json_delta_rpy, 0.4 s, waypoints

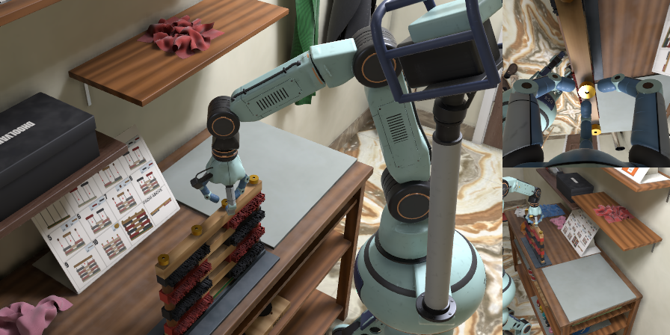R 413 60 292, 1 1 -100, 38 -92 0, 37, tips 0 -26 133, 22 13 132, -23 13 132. Base. Camera 191 1180 1289, 11 -78 -61, -99 -14 -1

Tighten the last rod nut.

{"arm": {"position": {"x": 27.7, "y": 53.8, "z": 15.4}, "rotation": {"roll": -0.1, "pitch": -0.1, "yaw": 22.3}, "thumb": {"thumb_x": 0.0, "thumb_y": 0.1, "thumb_z": 0.0}, "index": {"index_x": 0.2, "index_y": 0.3, "index_z": -0.2}, "middle": {"middle_x": 0.2, "middle_y": 0.0, "middle_z": 0.1}}, "base": {"forward": -0.1, "left": -0.2, "turn_left": 0.0}}
